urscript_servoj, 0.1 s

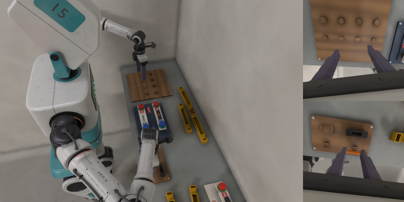R joints 83 62 -102 131 -105 79 -107, 326 -234 51, 0 0 -100, -3 -100 0, 39. L joints 108 72 -117 109 -88 79 -134, 411 374 109, 0 0 -100, 17 -99 0, 80. Torso joints 384. Base. Camera 232 -682 991, 15 67 -73, 97 -24 -2
servoj([1.4494, 1.0767, -1.7834, 2.2864, -1.8308, 1.3719, -1.8679]) # right
rq_move(177) # right
servoj([1.8912, 1.2534, -2.0504, 1.9092, -1.5393, 1.3735, -2.3457]) # left
rq_move(96) # left
set_torso([0.384])
set_base([0.000, 0.000, 0.0000])

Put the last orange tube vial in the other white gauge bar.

servoj([1.5072, 1.0183, -1.7231, 2.2994, -1.7343, 1.4438, -1.8153]) # right
rq_move(184) # right
servoj([1.8903, 1.2525, -2.0507, 1.9068, -1.5386, 1.3727, -2.3475]) # left
